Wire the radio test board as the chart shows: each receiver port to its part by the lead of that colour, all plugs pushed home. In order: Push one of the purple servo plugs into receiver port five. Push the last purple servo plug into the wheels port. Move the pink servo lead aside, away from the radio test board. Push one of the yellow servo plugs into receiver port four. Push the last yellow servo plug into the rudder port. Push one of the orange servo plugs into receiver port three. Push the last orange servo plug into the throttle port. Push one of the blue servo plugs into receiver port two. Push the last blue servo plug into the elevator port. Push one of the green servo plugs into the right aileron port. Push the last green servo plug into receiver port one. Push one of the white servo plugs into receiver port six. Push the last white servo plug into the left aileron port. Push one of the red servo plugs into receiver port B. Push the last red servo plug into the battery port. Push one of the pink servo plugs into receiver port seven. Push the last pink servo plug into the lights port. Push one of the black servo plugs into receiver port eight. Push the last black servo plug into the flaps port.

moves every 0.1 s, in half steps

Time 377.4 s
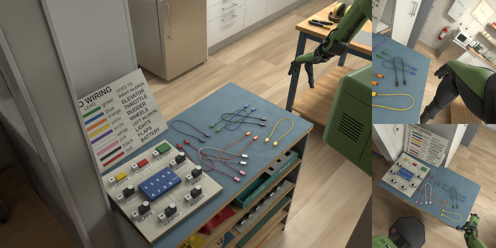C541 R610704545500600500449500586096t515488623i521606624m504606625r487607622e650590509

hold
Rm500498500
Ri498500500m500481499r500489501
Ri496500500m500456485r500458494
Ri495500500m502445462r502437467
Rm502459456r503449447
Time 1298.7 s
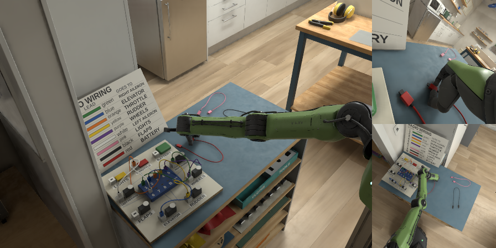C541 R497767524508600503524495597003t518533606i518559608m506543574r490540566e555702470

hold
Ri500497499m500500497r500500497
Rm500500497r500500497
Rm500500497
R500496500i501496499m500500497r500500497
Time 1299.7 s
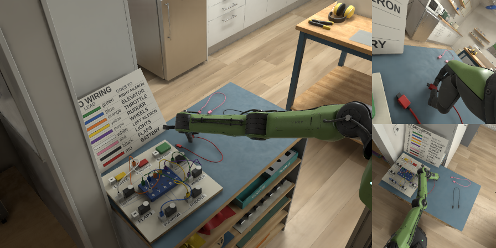C541 R497762524509599504525493597002t517534606i519558608m507544564r490542558e555701472

R502470498i500496498m500501499r500501499
hold
hold
hold
R500488500514502508500
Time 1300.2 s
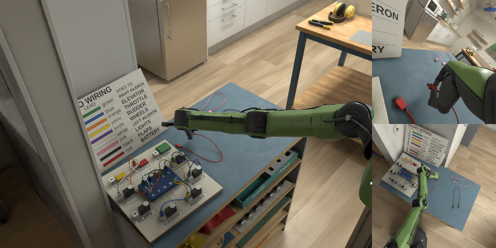C541 R497758524511599505525493597002t517534606i518558608m506544563r490543557e556700472

R502474498526502517500
R503464495531502523500
R505460493527500525500
R502458491526498528500
R501456494524498528500
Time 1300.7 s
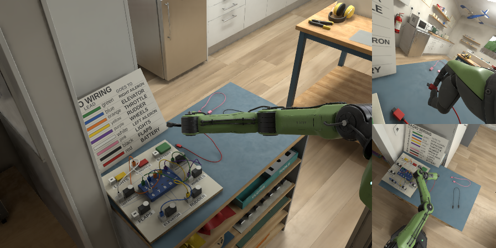C541 R497749523492596528529475592002t517534606i518558608m506544563r490543557e568705481

R501454494522498530500
R503450493521498533500
R502450491519498533500
R500448492517500533500
R498446492515500534500
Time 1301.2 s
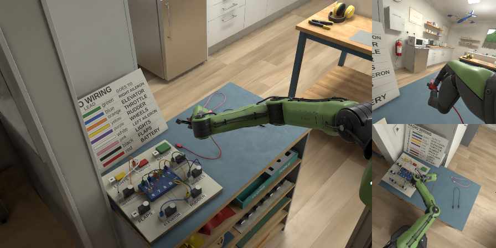C541 R496736522466583544536468588002t517534606i518558608m506544563r490543557e577700490

R501444494515500534500
R500444492513500534500
R500440492511502535500
R500430490511502537500
R500420488513504536500
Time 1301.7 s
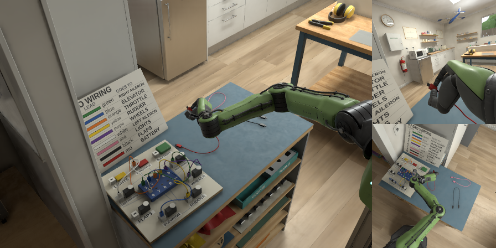C541 R495720520443562553546471584002t517534606i518558608m506544563r490543557e579689497

R498408488512506532500
R498402488510508531500
R496402489508508531500
R496412489507506527500
R497444494503504518500
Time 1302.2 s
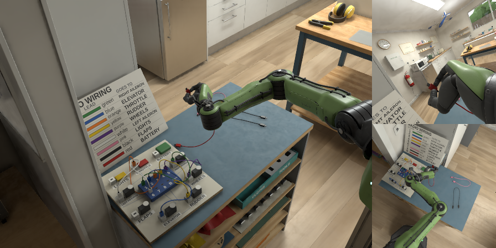C541 R494695518432540562558478578002t517534606i518558608m506544563r490543557e576678499

hold
hold
hold
hold
hold
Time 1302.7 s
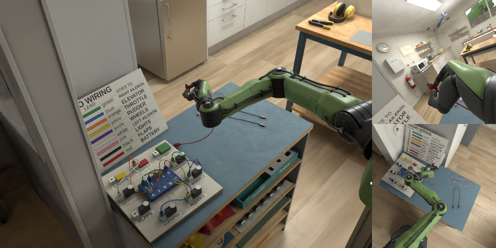C541 R494693518431537562560480578002t517534606i518558608m506544563r490543557e576677499

hold
hold
B498500497
B490500487
B477501469
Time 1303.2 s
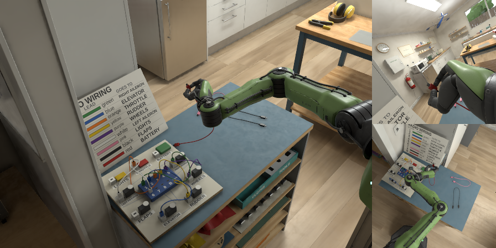C541 R496693519432538563560479577002t517534606i518558608m506544563r490543557e579677501

R509498504500500500500 B464502452
B454502439
B448503433
B447503431
R499498496 B451503435
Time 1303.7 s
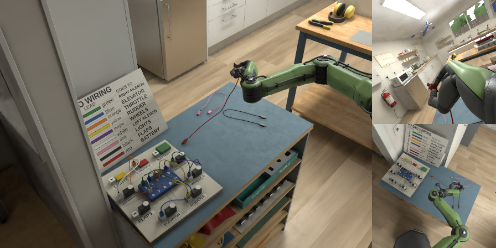C541 R549693555447538576575479562002t517534606i518558608m506544563r490543557e625677519

B459502446
B470501460
B484501479
R491500496
Rt501503499i501495497
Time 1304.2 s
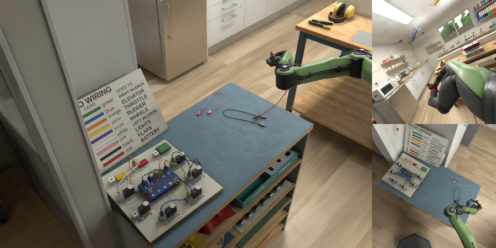C541 R583693570457537582582480553002t517534606i518558608m506544563r490543557e653677525

hold
hold
hold
hold
hold
